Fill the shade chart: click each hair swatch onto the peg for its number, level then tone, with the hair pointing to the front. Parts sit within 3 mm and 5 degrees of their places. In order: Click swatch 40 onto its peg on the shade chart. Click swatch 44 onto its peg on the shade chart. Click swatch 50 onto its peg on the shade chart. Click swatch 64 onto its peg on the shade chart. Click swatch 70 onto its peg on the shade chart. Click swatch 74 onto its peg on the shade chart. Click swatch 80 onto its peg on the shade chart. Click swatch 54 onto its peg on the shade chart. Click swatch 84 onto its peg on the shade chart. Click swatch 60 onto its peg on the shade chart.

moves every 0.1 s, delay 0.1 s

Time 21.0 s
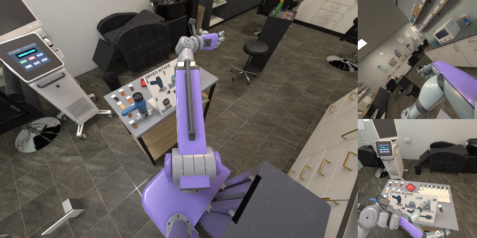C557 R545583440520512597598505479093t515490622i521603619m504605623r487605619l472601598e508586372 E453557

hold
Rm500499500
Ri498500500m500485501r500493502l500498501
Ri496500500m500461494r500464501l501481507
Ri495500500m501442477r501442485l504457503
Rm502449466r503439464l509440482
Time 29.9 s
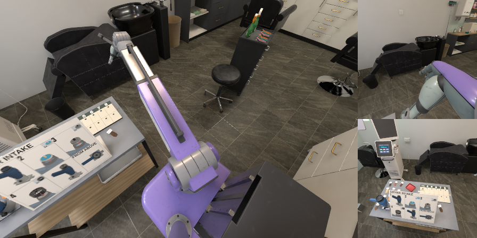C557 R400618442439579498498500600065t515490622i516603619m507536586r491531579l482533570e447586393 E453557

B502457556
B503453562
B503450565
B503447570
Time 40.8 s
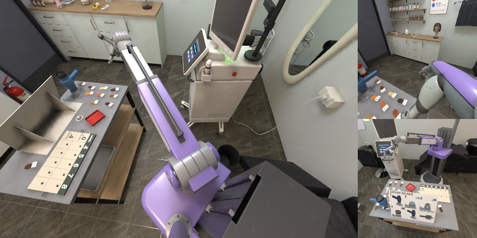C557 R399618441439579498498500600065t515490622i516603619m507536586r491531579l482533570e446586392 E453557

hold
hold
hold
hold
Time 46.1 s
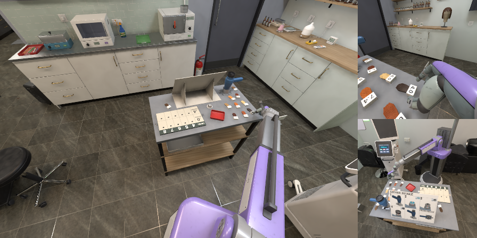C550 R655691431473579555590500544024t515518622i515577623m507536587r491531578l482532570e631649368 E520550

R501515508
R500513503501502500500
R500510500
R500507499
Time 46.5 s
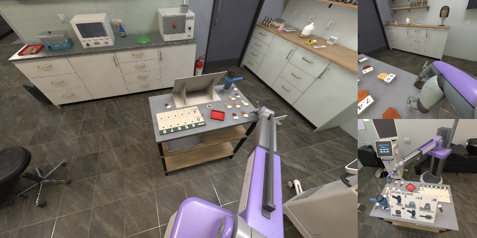C550 R655697435475579556592500540024t515518622i515577623m507536587r491531578l482532570e631654372 E520550

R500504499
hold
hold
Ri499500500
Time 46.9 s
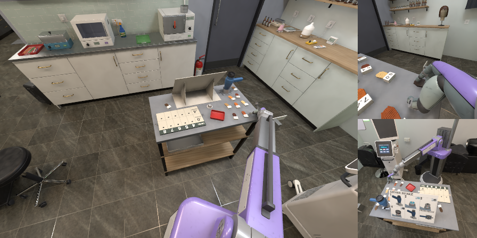C550 R655699435476579557592499540024t515518622i516577623m507536587r491531578l482532570e630656372 E520550

hold
R500495499
R500486499
R502477491i499500500
R505472478
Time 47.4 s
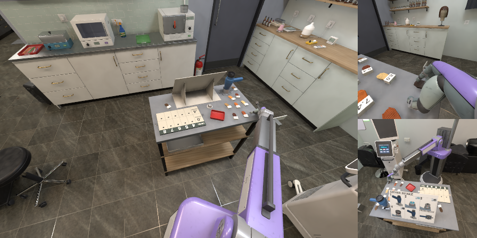C550 R655696435476579557592500540024t515518622i515577623m507536587r491531578l482532570e630655372 E520550

R509475465
R512483458
R511492458
R509496464i501500500
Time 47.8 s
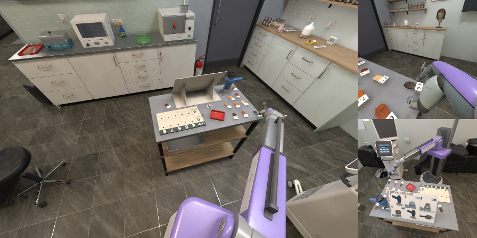C550 R659688422476579557592500539024t515518622i514577623m507536587r491531578l482532570e632647361 E520550

R507498472
R505500480
R503500489
R501499495
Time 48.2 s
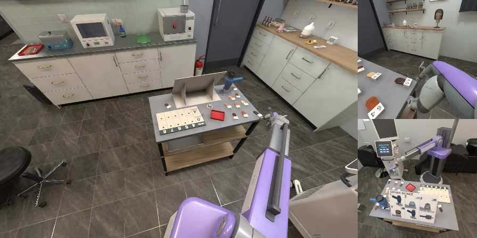C550 R661688412476579557592500540024t515518622i516577623m507536587r491531578l482532570e634646350 E520550

hold
R500499499
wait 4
R502496505
R505495512
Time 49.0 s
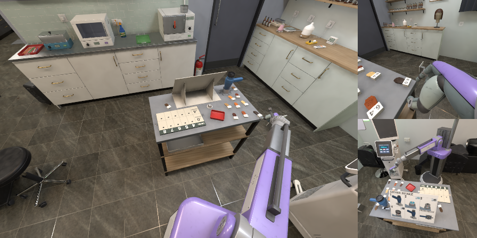C550 R662688411476579557592500540024t515518622i516577623m507536587r491531578l482532570e634646349 E520550

R507497520500502500500
R508502523499503500500
R506505519
R503506511500501500500
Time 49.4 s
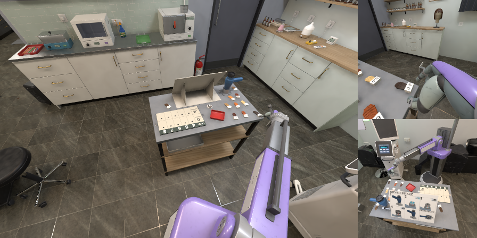C550 R664688418477579557593500538024t515518622i516577623m507536587r491531578l482532570e636646356 E520550

R501504504
hold
hold
R500499499
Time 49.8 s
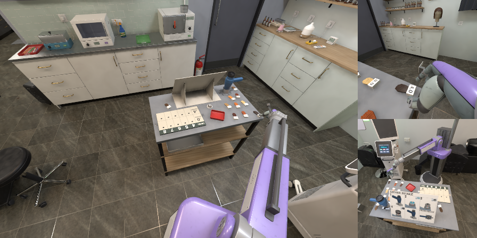C550 R665690421477579557593500537024t515518622i516577623m507536587r491531578l482532570e637647360 E520550

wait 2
R501503505
R503508511500499500500
R503513515500498500500
R503514513
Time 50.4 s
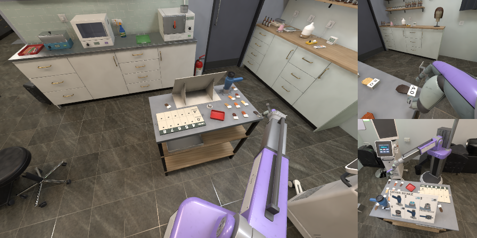C550 R666692424477579557593500538024t515518622i516577623m507536587r491531578l482532570e638649362 E520550

R502514508
R501513502500499500500
R500511499
R500507499
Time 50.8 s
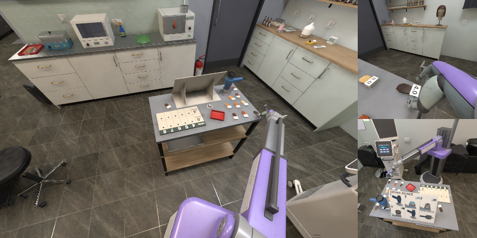C550 R666698427476579556592500539024t515518622i516577623m507536587r491531578l482532570e640654365 E520550

R500503499
hold
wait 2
R500499499
R500500499
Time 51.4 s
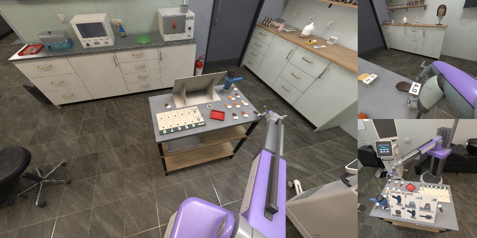C550 R666700427476579556592500539024t515518622i516577623m507536587r491531578l482532570e640656365 E520550

R499501499
R499501499
R500501499
R500501499
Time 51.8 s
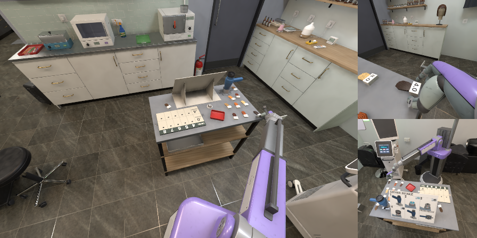C550 R666701427476579556592500539024t515518622i516577623m507536587r491531578l482532570e640657365 E520550

R500502499
R500499499
hold
Rt498500500
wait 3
R500497500501500500500
R500496499501501499500t499501500i500499500
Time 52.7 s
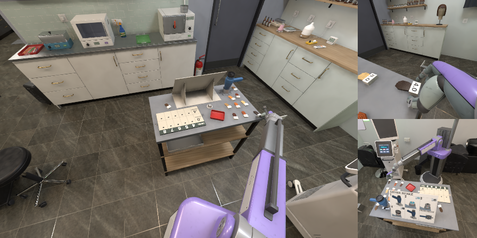C550 R666701427476579556592501539024t516518622i516577623m507536587r491531578l482532570e640657365 E520550

Rt500504500i500496500
R499498499501500500500
Rt500504500i499494500
Rt500504500i500494500
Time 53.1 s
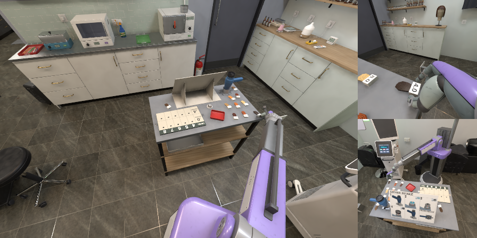C550 R666700427476579557592500539020t515520622i516574623m507536587r491531578l482532570e639657365 E520550

Rt500504500i500495500
Rt500504500
Rt500503499i500494499m500500499
Rt500509497i501488498m500499497r500499497l501500498
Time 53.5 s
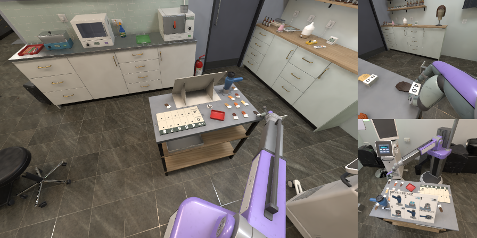C550 R666700427476578557592500539014t515524622i515569623m507536587r491531578l482532570e640657365 E520550

Rt501512496i502484497m500498496r500499496l502499496
Rt502517495i503483496m500498496r500499496
Rt503529489i505470490m500498496r500499496l502499496
Rt505540481i508459482m500498496r500499496l501499496
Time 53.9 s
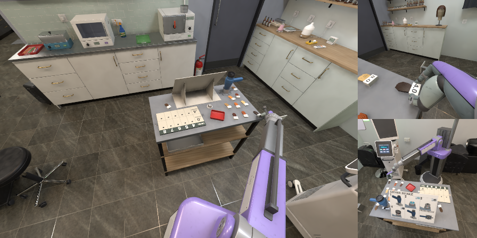C550 R666700427476578557592500539011t515524621i515566623m507534583r492530575l483531567e640657365 E520550

Rt505540480m500499496r500499496l501500496
Rt506540480i507459481m500499496r500499496l501500496
Rm500499496r500499496l501500497
Rm500499496r500499496l501500497
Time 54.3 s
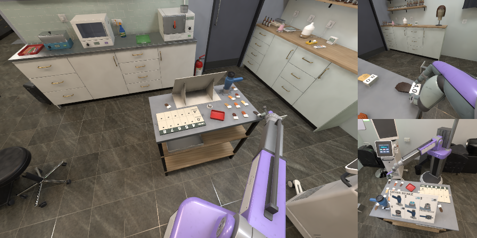C550 R666700427476578557592500539009t514526621i515566623m507533578r492529571l483531562e640657365 E520550

Rm500499496r500499496l500500497
R500493499
R499482499m500500497r500500496
R490472497500501500500
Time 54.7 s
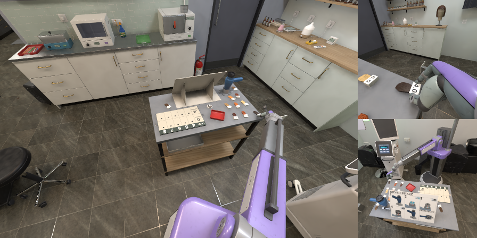C550 R666699427476578557592500539008t514526621i515566623m507532574r492528567l483530558e640656365 E520550

R474466494
R458470492500502500500t507539480m500500497r500501498l501501500
R448479491
R443488490500502500500
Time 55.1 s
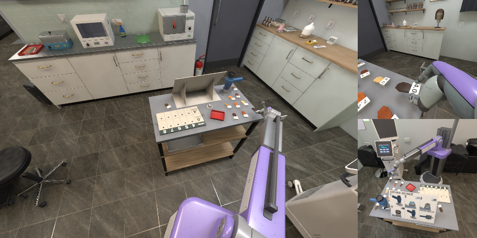C550 R655687425477578558593500537008t515526621i515566623m507532571r492528565l483531557e631646363 E520550

R442494489
R441497489501501500500
R441499489501502500500
R441499489
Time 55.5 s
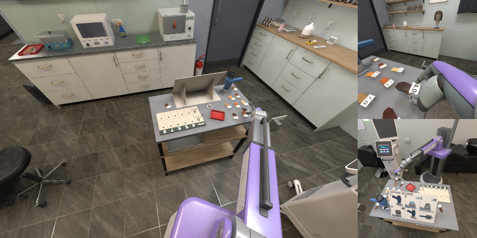C550 R632685421479578559594499535008t516526621i515566623m507532570r492529565l483531557e610644358 E520550

R441500489500502501500
R441500489
R442499490500502501500
R442499490
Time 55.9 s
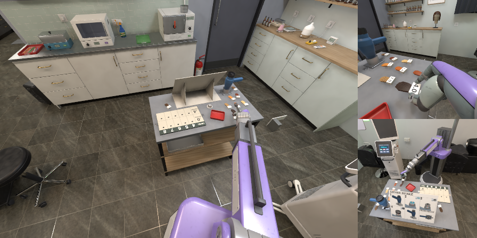C550 R609685417480578560595499532008t516526621i515566623m507532570r492529565l483531557e588644353 E520550

R442499489500502500500
R441500489
R441500489500502500500
R442500490
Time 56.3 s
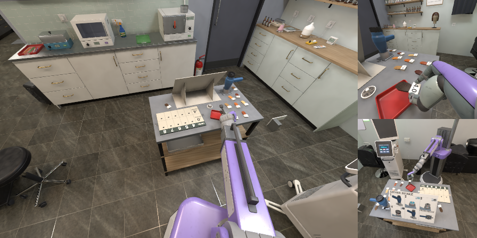C550 R585685414482578560596499529008t516526621i515566623m507532570r492529565l483531557e568643349 E520550

R442500489500501501500t504539480r500500498
R442500489500501501500
R442500489500502501500
R442502490
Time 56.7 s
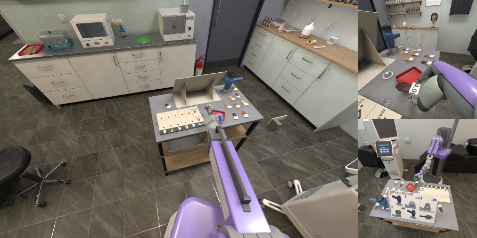C550 R562685410484577561596499527008t516526621i515566623m507532570r492529564l483531556e548643345 E520550

R444504490500501501500
R450507491500501501500
R460510493
R474513495500500500500
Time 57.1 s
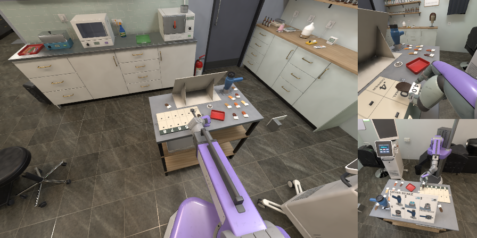C550 R541688406485577562597499524008t516526621i515566623m507532570r492529564l483531556e529645342 E520550

R488515497
R497512499
hold
R501501499
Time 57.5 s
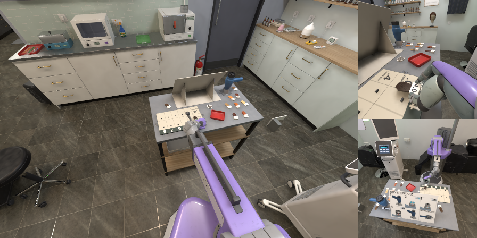C550 R536693405485577562597499524008t516526621i515566623m507532570r492529564l483531556e523649341 E520550

hold
R501499499
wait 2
Rt503539481i508457480
hold
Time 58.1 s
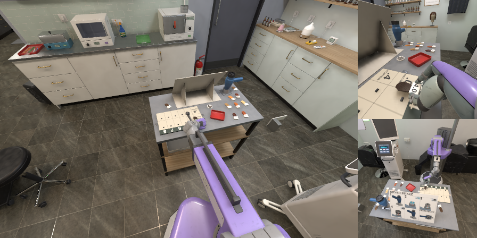C550 R536693405485577562597499525008t516526621i515566623m507532570r492529564l483531556e523650341 E520550

hold
hold
Rt508538481
R501499500
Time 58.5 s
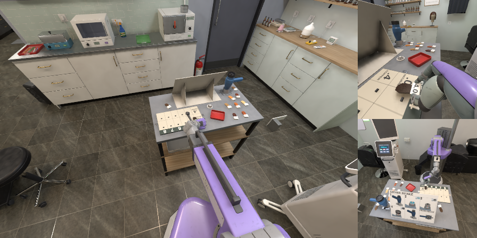C550 R536693405485577562597499525008t511527621i516566623m507532570r492529564l483531556e523650341 E520550

hold
hold
R501499499
hold
Rt509538481
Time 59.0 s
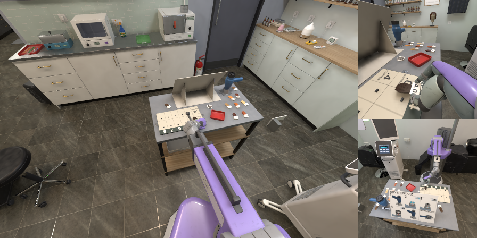C550 R536693406485577562597499525008t512526621i516566623m507532570r492529564l483531556e524650341 E520550

R497499502500501501500
R491499506
R487500510500501501500
R485500512500501501500
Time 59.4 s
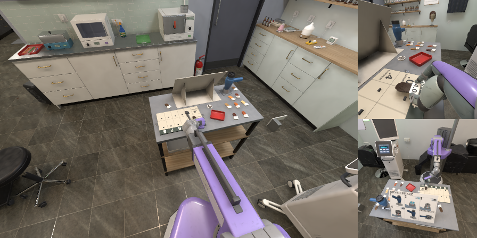C550 R534693407485577562597500524008t515526621i516566623m507532570r492529564l483531556e522650343 E520550

R486501511500502502500
R488503508500502502500
R492505505
R497505502
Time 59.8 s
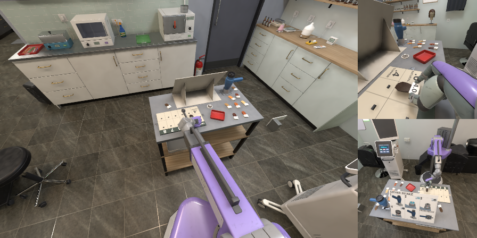C550 R529694411485577562598502521008t516526621i516566623m507532570r492529564l483531556e517650348 E520550

R500504500
R501502499
R501502499
R501502499
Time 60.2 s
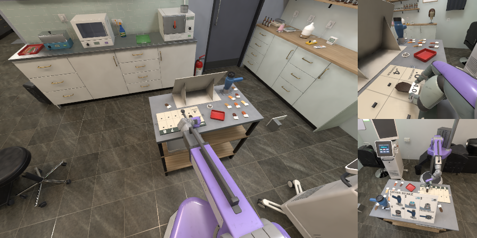C550 R528696412485577562598502521008t516526621i516566623m507532570r492529564l483531556e516652349 E520550

R501503500
R501504500
hold
R500503499
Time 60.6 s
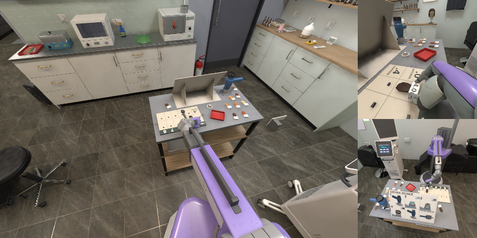C550 R528697412485577562598502521008t517526621i516566623m507532570r492529564l483531556e516653349 E520550

hold
hold
R501500500500497501500
R501500500500495501500
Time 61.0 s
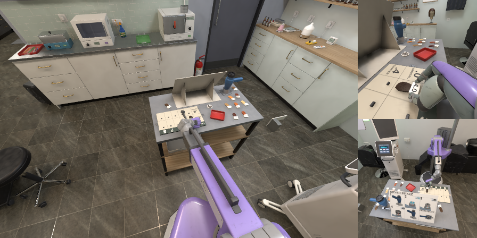C550 R528697412485577562598502521008t516526621i516566623m507532570r492529564l483531556e516653349 E520550

R501503500
R500506500500498500500
R500507500
R500508501
